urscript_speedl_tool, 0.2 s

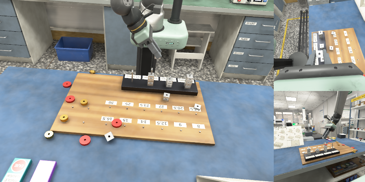R 98 395 692, 61 79 -2, -7 2 -100, 24. Base. Camera 579, 3 65 76, 100 -5 0

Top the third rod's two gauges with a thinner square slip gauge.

speedl(in_tool([-0.034, 0.015, 0.009, 0.01, 0.10, 0.01]), a=5)
rq_move(255)
set_base([0.000, 0.000, 0.00])
